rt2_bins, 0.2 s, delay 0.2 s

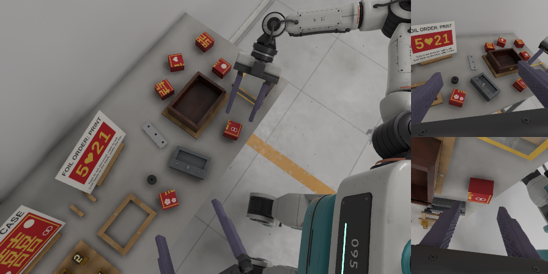R 351 -331 73, 8 77 -63, -99 11 0, 62. L 427 17 260, 47 -75 -47, -65 -65 38, 128. Camera 445 26 859, -1 -31 -95, -97 -23 9

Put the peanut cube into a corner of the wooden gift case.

0 129 137 130 73 133 129 132 128 128 128 128 128 128 0
